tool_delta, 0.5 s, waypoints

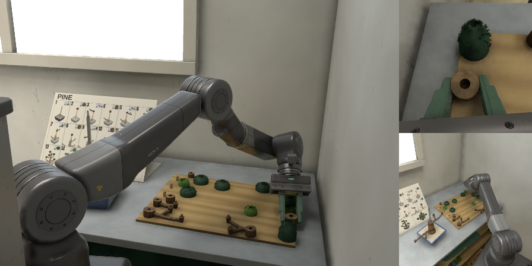R 265 526 928, -6 73 -68, -100 0 9, 33. Base. Camera 555, 1 29 96, 100 -2 0

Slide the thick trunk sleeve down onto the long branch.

R531503467500500500494 B500500500
